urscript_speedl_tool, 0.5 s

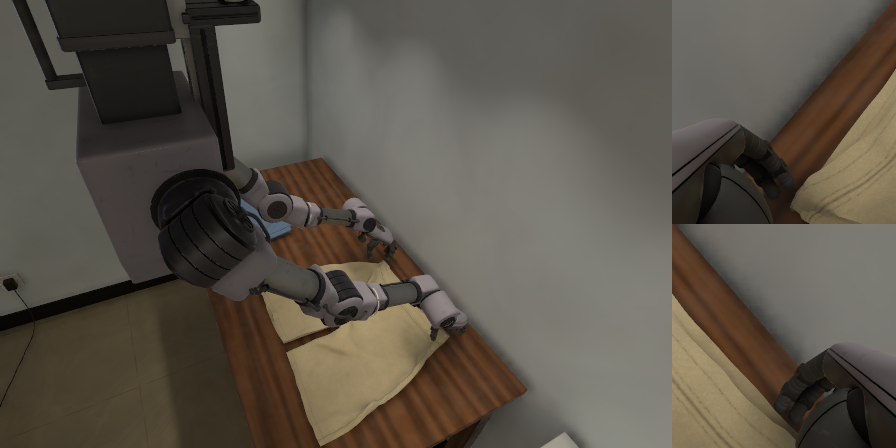R 350 971 685, -2 100 -3, 71 4 70, 46, tips 15 17 124, 23 78 125, 5 78 125, -14 78 122, -35 78 110. L 196 971 995, -3 100 0, -99 -3 -14, 47, tips 15 -16 125, 23 -77 126, 5 -78 125, -14 -78 121, -35 -78 110. Base. Camera 1015, 3 64 77, 100 -4 0

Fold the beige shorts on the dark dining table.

speedl(in_tool([0.000, -0.001, -0.022, 0.00, 0.00, 0.00]), a=5) # right
rq_move(132) # right
set_thumb([0.000, 0.000, 0.000]) # right
set_index([0.000, 0.000, 0.000]) # right
set_middle([0.000, 0.000, 0.000]) # right
set_ring([0.000, 0.000, 0.000]) # right
set_little([0.000, 0.000, 0.000]) # right
speedl(in_tool([-0.001, 0.001, -0.021, 0.00, 0.00, 0.00]), a=5) # left
rq_move(130) # left
set_thumb([0.000, 0.000, 0.000]) # left
set_index([0.000, 0.000, 0.000]) # left
set_middle([0.000, 0.000, 0.000]) # left
set_ring([0.000, 0.000, 0.000]) # left
set_little([0.000, 0.000, 0.000]) # left
set_base([0.000, 0.000, 0.000])
